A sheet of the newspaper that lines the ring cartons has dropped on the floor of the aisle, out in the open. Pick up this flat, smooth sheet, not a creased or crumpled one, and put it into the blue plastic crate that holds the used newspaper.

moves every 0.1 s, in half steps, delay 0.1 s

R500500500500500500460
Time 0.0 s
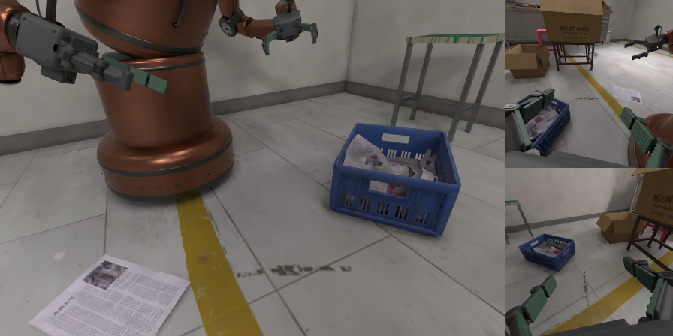C529 R456523358590542490500476403138e346469431 L528518474494541409403519515138e476495600

R491514500504508503460
R479538499512522506460
R466560498518536509460
R462570498520542510460
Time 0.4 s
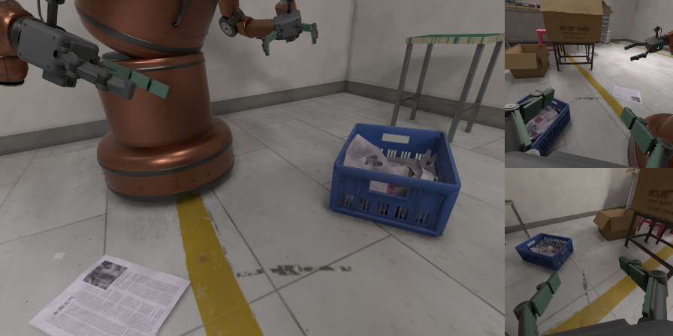C529 R454526358588544485494479402121e346469433 L528518474493541409403519515138e476495600

R460572499521542512460
R460572499521542512460
R460572499522542514460
R462570498521542512460
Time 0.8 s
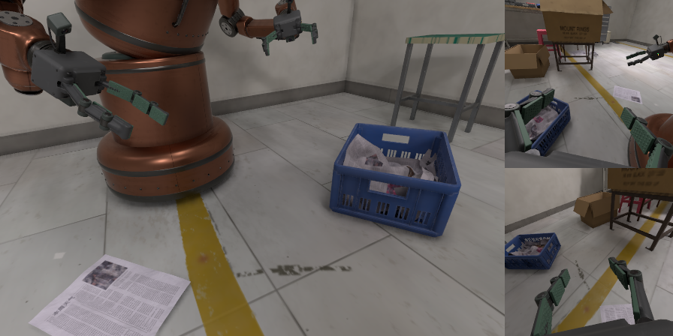C529 R448539358579553470470490405085e347468440 L528518474494541409403519515138e476495600

R462570498521542512468
R460572499521542512500
R460572499522542514500
R462572498521542512500e456442342
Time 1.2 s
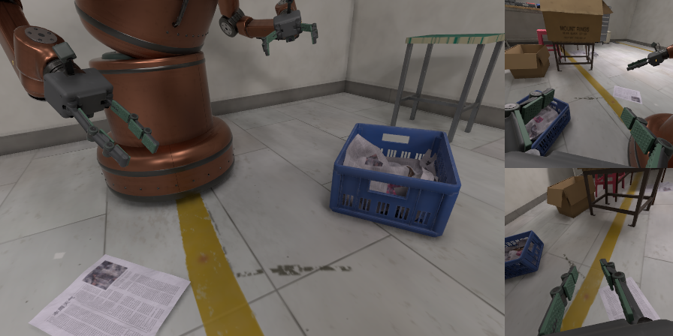C529 R441551358566563459448499415049e345466439 L528518474494541409403519515138e476495600

R460570499521542512500e470450328
R455572499521542512500e491474363
R453572500522542514500e506498400
R455574499522542514500e514516427
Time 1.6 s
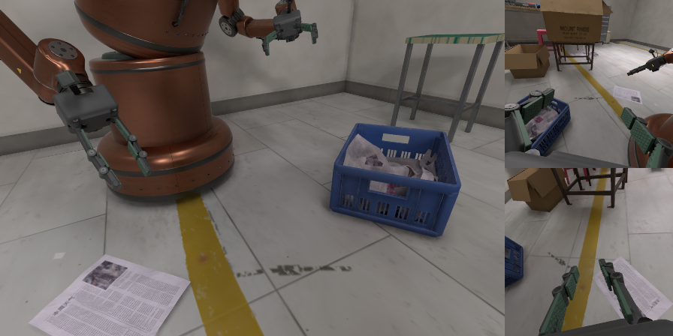C529 R435563357551572453428505431049e340458415 L528518474493541409403519515138e476495600

R458572500522542514500e520530449
R458572500520542515500
R459574502522542514500
R461572501522544514500
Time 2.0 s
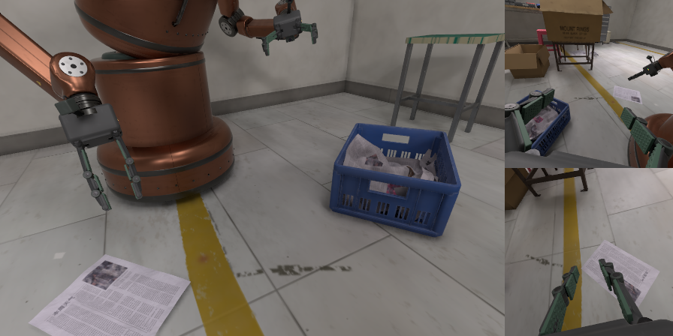C529 R427576357533581452413506451049e343462405 L528518474493541409403519515138e476495600

R461570501522544514500
R459570502522542514500
R459570502522542514500
R461570501521542512500
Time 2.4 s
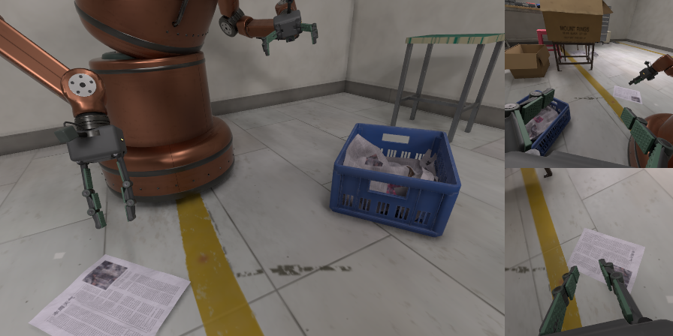C529 R420588357515589457403504475049e347469401 L528518474494541409403519515138e476495600

R471556500516534510500
R483532501510520506500
hold
hold
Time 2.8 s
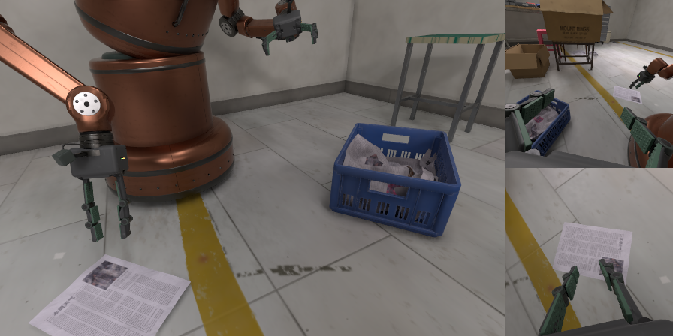C529 R416597358503593464400500493049e352475398 L528518474494541409403519515138e476495600

hold
hold
R499504498
R500532491
R499562485
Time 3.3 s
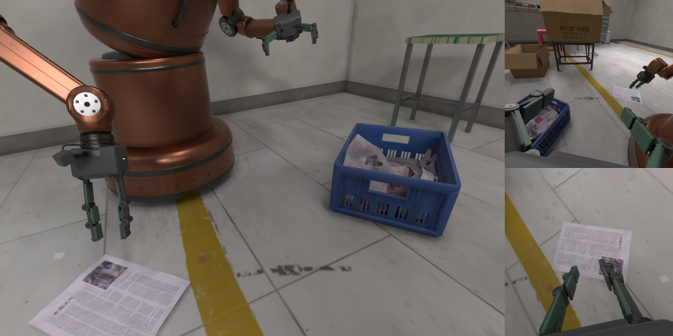C529 R416597358502593464400500494049e352475397 L528518474494541409403519515138e476495600

R501590479e541560507
R501600478
R501598479
R501590479
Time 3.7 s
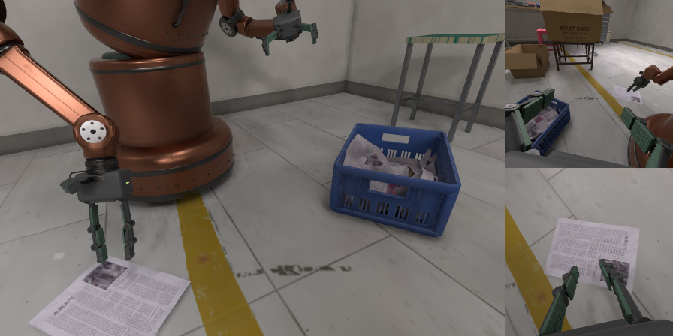C529 R416613354502593464400500494049e358484398 L528518474493541409403519515138e476495600

R501578484
R501568484
R501554488
R500540491
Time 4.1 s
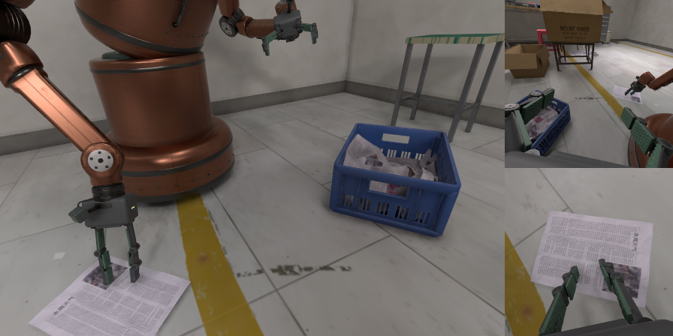C529 R416626351503593464400500494049e366493399 L528518474494541409403519515138e476495600

R500528496
R499516498
R499514498500500500490
R499514498500500500490
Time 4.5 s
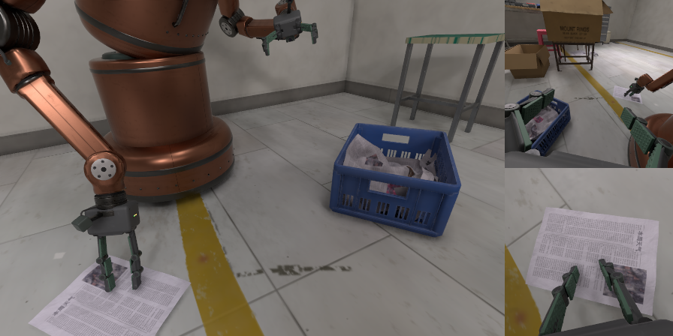C529 R416630350502593464400500494049e370496399 L528518474494541409403519515138e476495600

R499514498500500500490
R499514498500500500490
R500514500502500499490
R500514500502500499490
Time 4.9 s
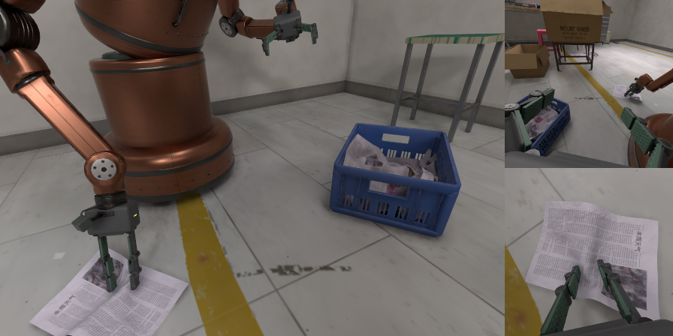C529 R416630350502593464400500493040e370496399 L528518474493541409403519515138e476495600

R500514500500500500490
R501514502499500498490
R504512503499500498490
R501512502501500497490
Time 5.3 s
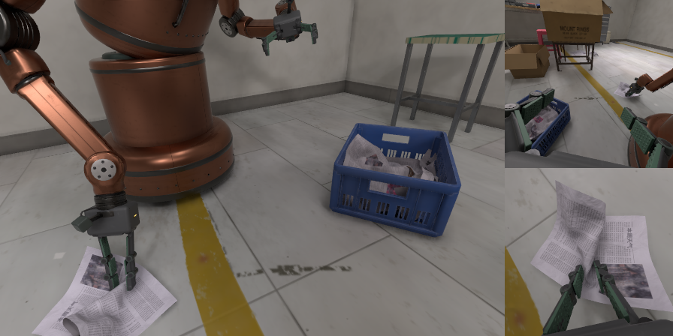C529 R416630350502593463400499493024e370497398 L528518474493541409403519515138e476495600

R504512503501500497490
R505512502501500497491
R507512501501500497493
R508510503501500497494
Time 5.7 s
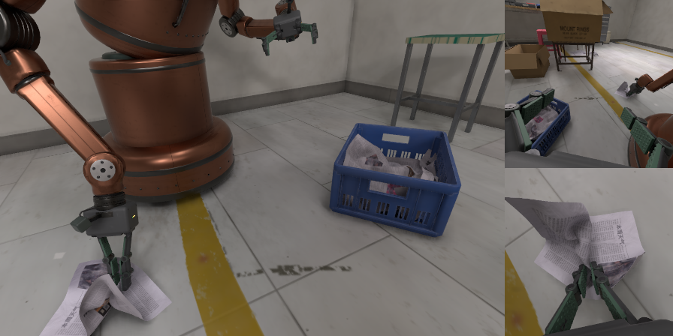C529 R415630350501593463400499493010e370497399 L528518474493541409403519515138e476495600

R508510503501500497495
hold
hold
hold
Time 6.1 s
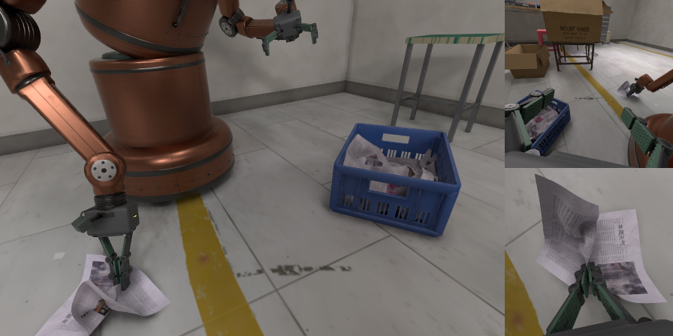C529 R415630350501593463400499493003e370497399 L528518474494541409403519515138e476495600

hold
hold
R504508500
hold
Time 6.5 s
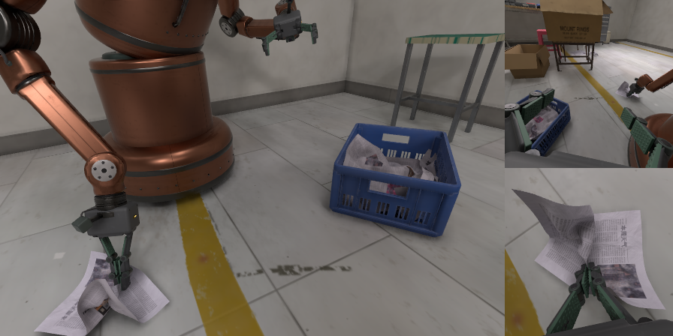C529 R415630350501593464400499493002e370497399 L528518474494541409403519515138e476495600

hold
hold
hold
hold
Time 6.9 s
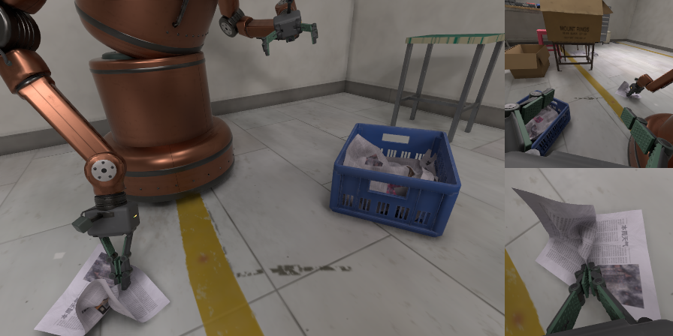C529 R416630350502593464400499493002e370497399 L528518474493541409403519515138e476495600

hold
hold
hold
hold
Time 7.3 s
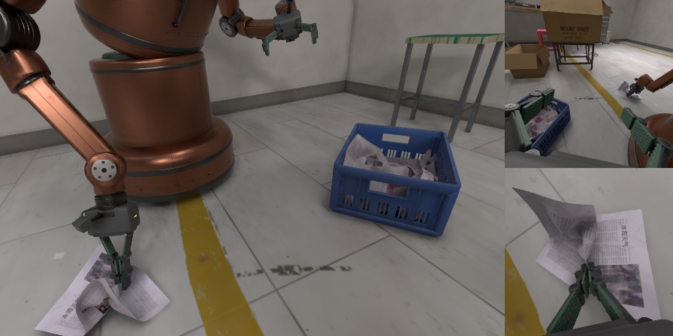C529 R416630350502593464400499493002e370497399 L528518474493541409403519515138e476495600

hold
hold
hold
hold
